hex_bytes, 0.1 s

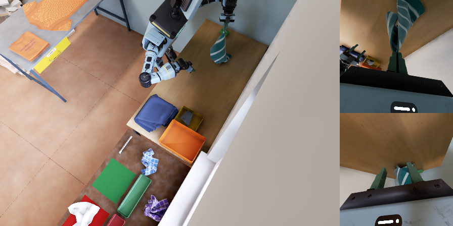R 148 1529 1075, 48 80 36, -60 0 80, 55. L 409 1305 1290, -2 96 -29, 100 0 -6, 3. Base. Camera 1725, -3 92 39, 100 3 0

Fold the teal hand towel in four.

8008008008008008007EE800800800800800800FFF800800800
